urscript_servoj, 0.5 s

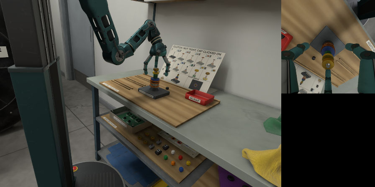R joints -34 17 110 -43 -111 -122, 432 156 154, 0 0 -100, -71 71 0, 109, tips 0 -66 153, 53 31 153, -52 30 153. Torso joints 759. Base. Camera 153 -738 398, 20 90 -38, 98 -19 6
servoj([-0.5973, 0.2978, 1.9117, -0.7418, -1.9371, -2.1324])
rq_move(68)
set_thumb([0.000, -0.066, 0.153])
set_index([0.053, 0.031, 0.153])
set_middle([-0.052, 0.030, 0.153])
set_torso([0.759])
set_base([0.000, 0.000, 0.0000])

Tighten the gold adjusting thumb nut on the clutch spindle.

servoj([-0.5544, 0.2745, 2.0074, -0.6869, -1.9013, -2.2969])
rq_move(86)
set_thumb([0.000, -0.060, 0.153])
set_index([0.050, 0.029, 0.153])
set_middle([-0.051, 0.029, 0.152])
